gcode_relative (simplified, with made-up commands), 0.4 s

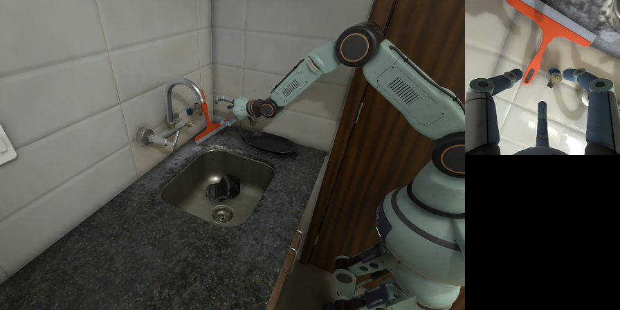R 727 -253 1007, 89 -30 -34, 34 94 7, 75, tips 0 -45 147, 39 23 146, -40 23 147. Camera 370 712 1480, 25 -78 -57, -95 -32 2

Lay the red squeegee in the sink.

G91 G1 X30.4 Y-17.3 Z-2.7 A-4.2 B-1.4 C0.8 S74.6
